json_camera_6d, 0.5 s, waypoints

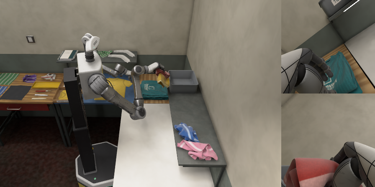R 177 -190 1810, 69 39 61, 64 -73 -26, 19, tips 13 19 135, 26 54 136, 5 56 137, -12 58 131. L -61 -121 2252, 25 75 61, -96 27 6, 28, tips 15 -29 134, 25 -73 136, 6 -73 135, -11 -73 131. Base. Camera 1485, 0 -80 -61
{"right": {"position": [0.177, -0.190, 1.810], "rotation": [-0.348, -0.567, 0.747, 0.635, -0.728, -0.257], "gripper": 0.019, "thumb": [0.013, 0.019, 0.135], "index": [0.026, 0.054, 0.136], "middle": [0.005, 0.056, 0.137], "ring": [-0.012, 0.058, 0.131]}, "left": {"position": [-0.061, -0.121, 2.252], "rotation": [0.113, 0.601, -0.792, -0.962, 0.266, 0.065], "gripper": 0.028, "thumb": [0.015, -0.029, 0.134], "index": [0.025, -0.073, 0.136], "middle": [0.006, -0.073, 0.135], "ring": [-0.011, -0.073, 0.131]}, "base": [0.000, 0.000, 0.000]}

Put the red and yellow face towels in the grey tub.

{"right": {"position": [0.174, -0.190, 1.807], "rotation": [-0.355, -0.563, 0.747, 0.631, -0.733, -0.253], "gripper": 0.005, "thumb": [0.019, 0.065, 0.121], "index": [0.019, 0.033, 0.126], "middle": [0.006, 0.042, 0.130], "ring": [-0.011, 0.054, 0.130]}, "left": {"position": [-0.063, -0.121, 2.250], "rotation": [0.113, 0.603, -0.789, -0.961, 0.268, 0.067], "gripper": 0.028, "thumb": [0.015, -0.029, 0.134], "index": [0.025, -0.073, 0.135], "middle": [0.006, -0.073, 0.135], "ring": [-0.011, -0.072, 0.131]}, "base": [0.000, 0.000, 0.000]}
